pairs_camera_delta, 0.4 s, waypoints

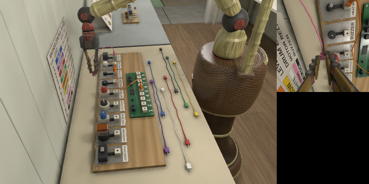R -241 -122 1231, 4 90 44, 100 -3 -3, 16. Base. Camera 807, -1 -79 -62

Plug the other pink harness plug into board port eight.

position x=+39 y=-74 z=-20 rotation rx=+24.3 ry=-3.0 rz=-0.3 grip=-16 | base forward=+0 left=+0 turn_left=+0.0
